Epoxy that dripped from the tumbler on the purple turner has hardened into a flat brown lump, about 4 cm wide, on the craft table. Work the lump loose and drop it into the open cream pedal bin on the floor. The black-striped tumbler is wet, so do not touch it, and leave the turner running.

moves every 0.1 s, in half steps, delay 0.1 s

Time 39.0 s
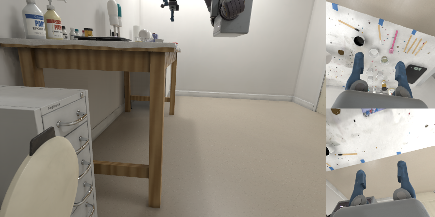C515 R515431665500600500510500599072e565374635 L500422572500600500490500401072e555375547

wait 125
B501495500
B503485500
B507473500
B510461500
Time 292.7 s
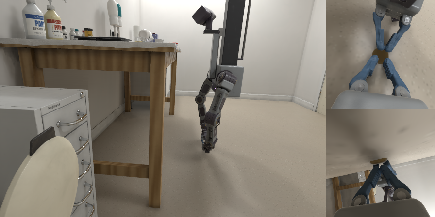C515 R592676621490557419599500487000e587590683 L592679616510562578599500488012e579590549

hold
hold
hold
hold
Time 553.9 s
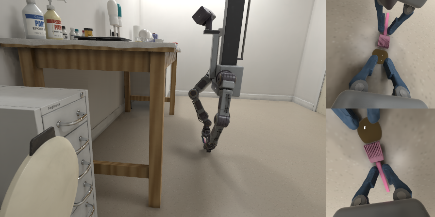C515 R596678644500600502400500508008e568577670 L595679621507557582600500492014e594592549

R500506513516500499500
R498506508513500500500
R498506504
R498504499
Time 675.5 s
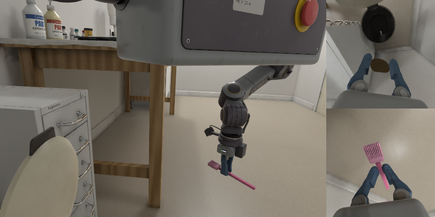C515 R548580386500600500566500575008e591497418 L393510335500600500449500414039e435411345

hold
hold
hold
hold
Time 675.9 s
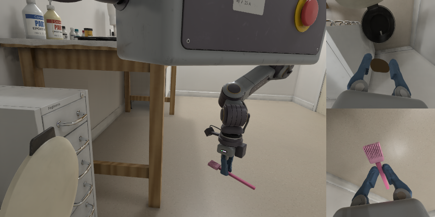C515 R548580386500600500566500575008e591497418 L393510335500600500449500414039e435411345

hold
hold
hold
hold
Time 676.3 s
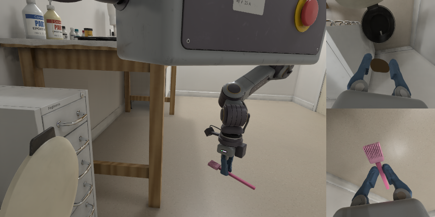C515 R548580386500600500566500575008e591497418 L393510335500600500449500414039e435411345

hold
hold
hold
hold
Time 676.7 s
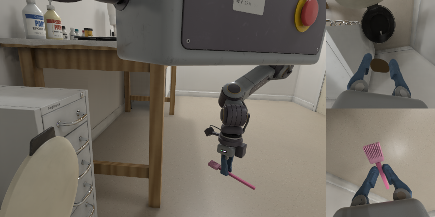C515 R548580386500600500566500575008e591497418 L393510335500600500449500414039e435411345

hold
hold
hold
hold
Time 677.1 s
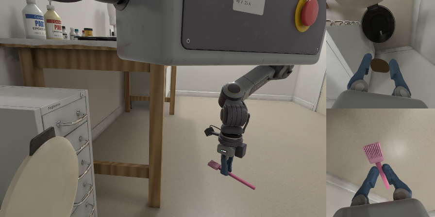C515 R548580386500600500566500575008e591497418 L393510335500600500449500414039e435411345

hold
hold
hold
hold
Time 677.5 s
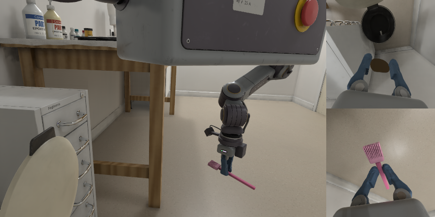C515 R548580386500600500566500575008e591497418 L393510335500600500449500414039e435411345

hold
hold
hold
hold
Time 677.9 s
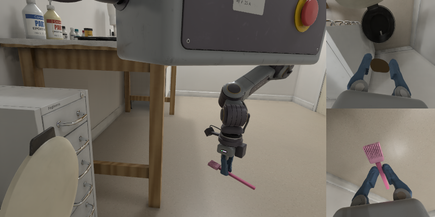C515 R548580386500600500566500575008e591497418 L393510335500600500449500414039e435411345

hold
hold
hold
hold
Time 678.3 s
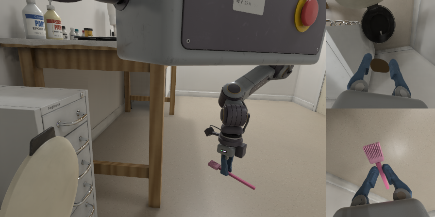C515 R548580386500600500566500575008e591497418 L393510335500600500449500414039e435411345

hold
hold
hold
hold
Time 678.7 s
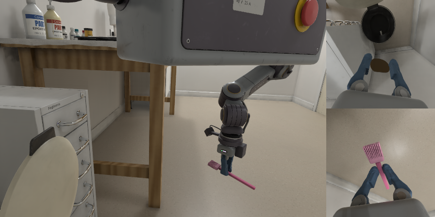C515 R548580386500600500566500575008e591497418 L393510335500600500449500414039e435411345

hold
hold
hold
hold
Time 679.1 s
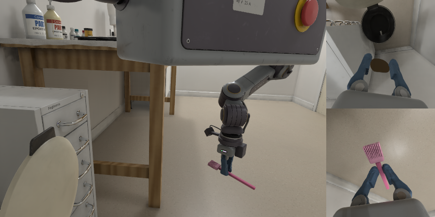C515 R548580386500600500566500575008e591497418 L393510335500600500449500414039e435411345

hold
hold
hold
hold
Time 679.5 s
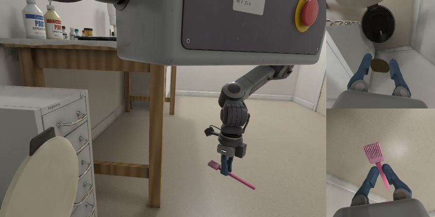C515 R548580386500600500566500575008e591497418 L393510335500600500449500414039e435411345

hold
hold
hold
hold
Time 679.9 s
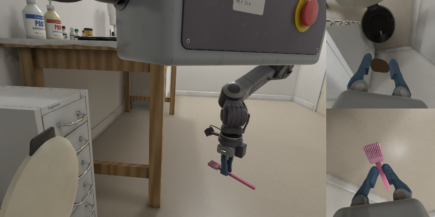C515 R548580386500600500566500575008e591497418 L393510335500600500449500414039e435411345

hold
hold
hold
hold
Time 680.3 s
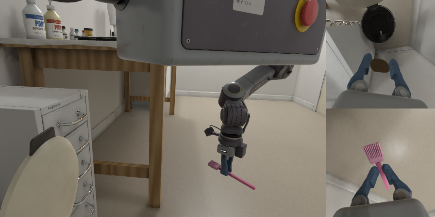C515 R548580386500600500566500575008e591497418 L393510335500600500449500414039e435411345

hold
L500512500
L500526500
L502550501
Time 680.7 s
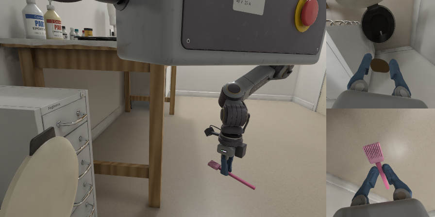C515 R548580386500600500566500575008e591496418 L393511335500600500449500414039e435412345

L502572501
L503598499
L503618499
L503632499
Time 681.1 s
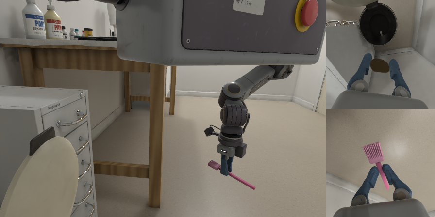C515 R548580386500600500566500575008e591496418 L393524335501600500449500414039e428418347

L504636500
L504636500
L504634500
L504632500
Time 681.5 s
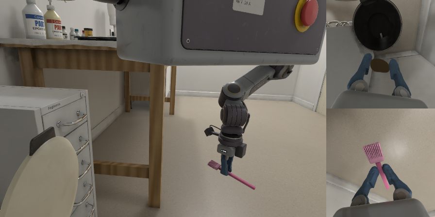C515 R548580386500600500566500575008e591496418 L393547335501600500448500414039e416435349

L503632499
L503632499
L503634499
L503634499
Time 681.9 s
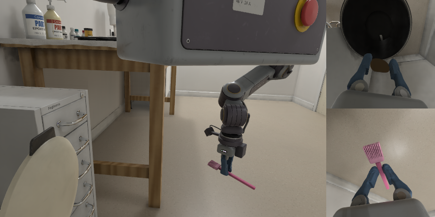C515 R548580386500600500566500575008e591496418 L394571335501600500448500414039e409456349

L504632502
L502618501
L503600499
L503572499
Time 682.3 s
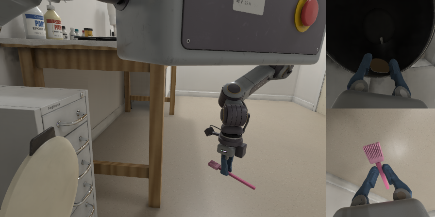C515 R548580386500600500566500575008e591497418 L394593336501600500449500414039e409478347

L503548499
L499526502
hold
hold
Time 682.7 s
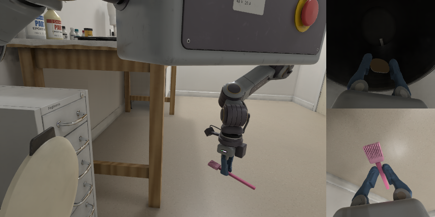C515 R548580386500600500566500575008e591497418 L394601335500600500449500414039e412488344

hold
hold
hold
hold
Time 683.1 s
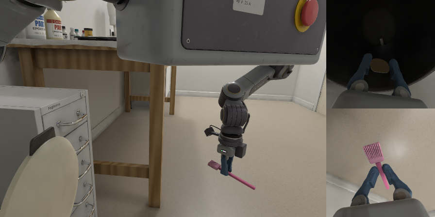C515 R548580386500600500566500575008e591497418 L394601336500600500449500414039e412489344

hold
L500500500500500500527
hold
hold
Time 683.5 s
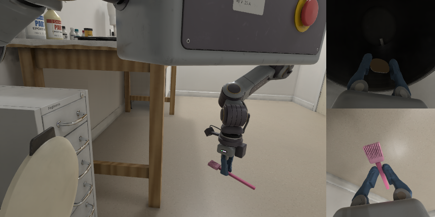C515 R548580386500600500566500575008e591497418 L394601336500600500449500414039e412489344

hold
hold
hold
hold
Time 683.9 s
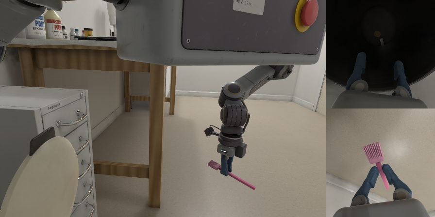C515 R548580386500600500566500575008e591497418 L394601336500600500449500414066e412489344

hold
hold
hold
hold
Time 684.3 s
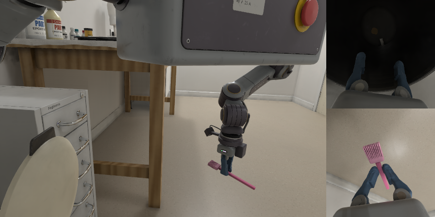C515 R548580386500600500566500575008e591497418 L394601336500600500449500414066e412489344

hold
hold
hold
hold
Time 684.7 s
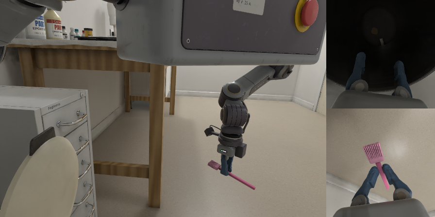C515 R548580386500600500566500575008e591497418 L394601336500600500449500414066e412489344

hold
hold
hold
hold
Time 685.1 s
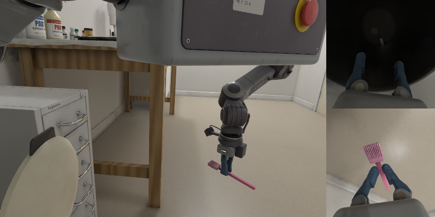C515 R548580386500600500566500575008e591497418 L394601336500600500449500414066e412489344

hold
L500490500
L500476500
L500452500
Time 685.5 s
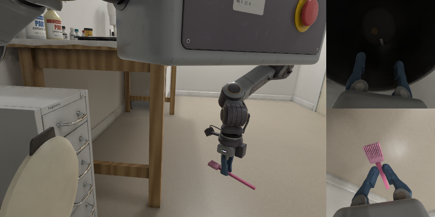C515 R548580386500600500566500575008e591497418 L394600335500600500449500414066e412488344

L500432500
L500408500e487410527
L498392499
L499380502
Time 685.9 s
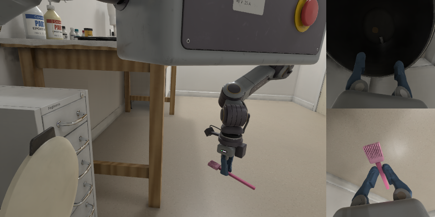C515 R548580386500600500566500575008e591497418 L394588335500600500449500414066e409478347

L497376501
L500372500
L500372500
L500372500
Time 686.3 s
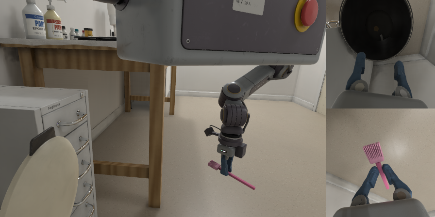C515 R548580386500600500566500575008e591497418 L394566335500600500449500414066e409457350

L498372499
L498372499
L500372500
L500374500
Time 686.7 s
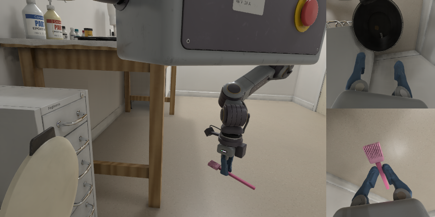C515 R548580386500600500566500575008e591497418 L394544335500600500449500414066e415436349

L500378500
L498390499
L498404499
L500428500
